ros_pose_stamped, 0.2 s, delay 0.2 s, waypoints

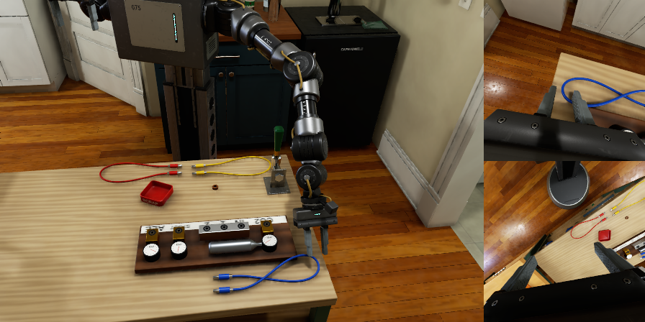R 361 -137 494, 0 0 -100, 0 100 0, 110. L 645 684 49, 53 25 -81, 42 -91 0, 32. Camera 1327 647 879, -76 -20 -62, -27 96 1
right_pose: {position: {x: 0.3612, y: -0.1367, z: 0.4941}, orientation: {x: 0.000, y: -1.000, z: 0.000, w: 0.000}}
right_gripper: {position: 0.1100}
left_pose: {position: {x: 0.6453, y: 0.6842, z: 0.0494}, orientation: {x: -0.929, y: -0.205, z: -0.301, w: 0.067}}
left_gripper: {position: 0.0317}

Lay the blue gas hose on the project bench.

right_pose: {position: {x: 0.3619, y: -0.1365, z: 0.4939}, orientation: {x: -0.005, y: -1.000, z: 0.000, w: 0.000}}
left_pose: {position: {x: 0.6626, y: 0.6909, z: 0.0179}, orientation: {x: -0.929, y: -0.207, z: -0.300, w: 0.066}}
left_gripper: {position: 0.0287}
